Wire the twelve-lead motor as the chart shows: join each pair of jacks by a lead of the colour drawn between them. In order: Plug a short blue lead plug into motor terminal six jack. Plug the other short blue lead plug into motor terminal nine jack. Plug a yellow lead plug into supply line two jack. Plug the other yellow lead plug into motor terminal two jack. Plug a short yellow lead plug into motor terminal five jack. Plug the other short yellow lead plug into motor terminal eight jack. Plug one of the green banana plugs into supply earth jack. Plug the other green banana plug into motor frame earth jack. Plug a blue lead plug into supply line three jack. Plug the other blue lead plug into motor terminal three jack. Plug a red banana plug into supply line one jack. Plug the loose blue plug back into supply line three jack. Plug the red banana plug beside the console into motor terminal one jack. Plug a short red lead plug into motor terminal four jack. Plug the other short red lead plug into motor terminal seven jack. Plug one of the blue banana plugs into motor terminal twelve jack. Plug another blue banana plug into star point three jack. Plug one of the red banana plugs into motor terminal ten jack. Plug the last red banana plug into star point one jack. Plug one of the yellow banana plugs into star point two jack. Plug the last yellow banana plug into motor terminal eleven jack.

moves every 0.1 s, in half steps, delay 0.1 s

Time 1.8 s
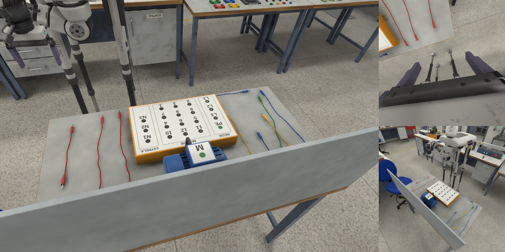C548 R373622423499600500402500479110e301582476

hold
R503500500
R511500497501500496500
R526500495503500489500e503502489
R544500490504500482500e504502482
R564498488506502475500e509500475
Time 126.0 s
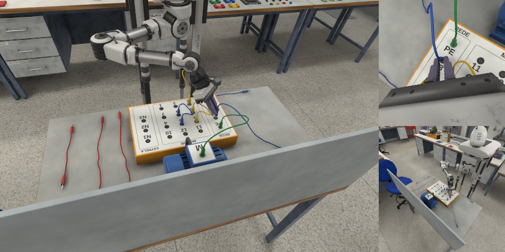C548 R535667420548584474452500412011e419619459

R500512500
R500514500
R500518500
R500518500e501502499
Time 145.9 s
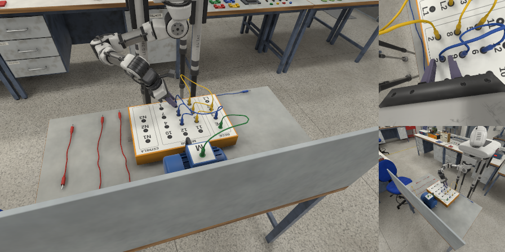C548 R490668434552584516528501404030e403640494

R473402481494482517500e499410456
R482408473490472527500e512402432
R503428460487466532500e528406414
R519446451484462532500e542410408
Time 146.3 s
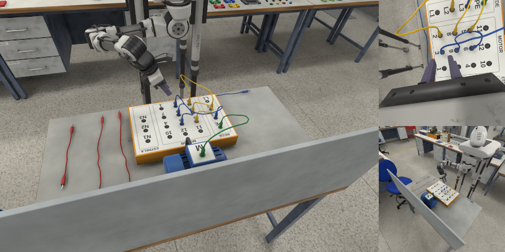C548 R484649431541590518539500408030e403624486

R534462444481462532500e549410413
R543480444478462532500e556408423
R547486440476462529500e559416431
R549492438474462528500e561434437
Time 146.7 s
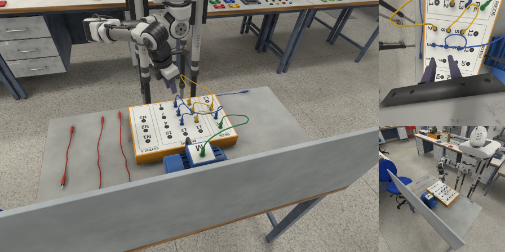C548 R490641420515598513562501421030e413606469

R552492435473464524500e563456438
R554490435473468521500e564464443
R550490440479474515500e556478451
R543492447484482510500e550484459
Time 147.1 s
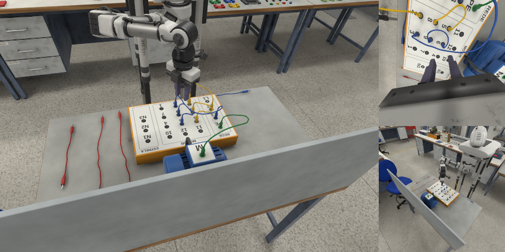C548 R500639407496600497579501439030e426595456

R527496465491490506500
R513498485
hold
hold
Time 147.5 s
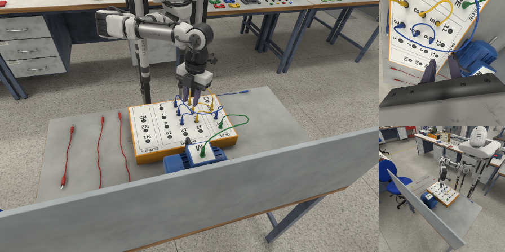C548 R507637400492599490584501446030e433593450

hold
hold
B501497500
B502492500
B503486500
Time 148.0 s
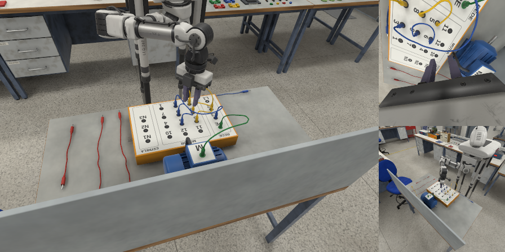C548 R506637400492599489584501446030e432593450

B503480500
B504476500
B505472500
B506468500
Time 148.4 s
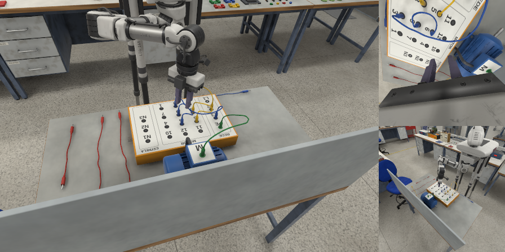C548 R499637396492599489584501446030e426593447

B507464500
B508460500
B508458500
B508456500
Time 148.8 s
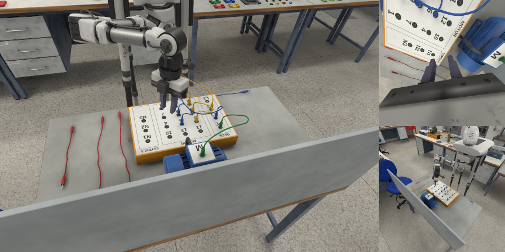C548 R485637389492599489584501446030e413593440

B508455500
B509453500
B509453500
B509453500
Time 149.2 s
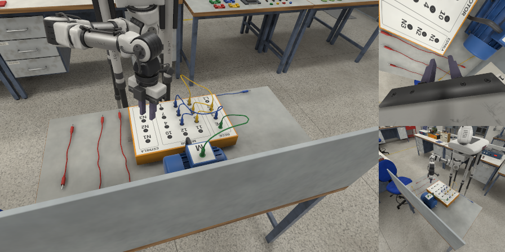C548 R469637380492599489584501446030e397593432

B509454500
R500500500 B508456500
B508458500
B507460500
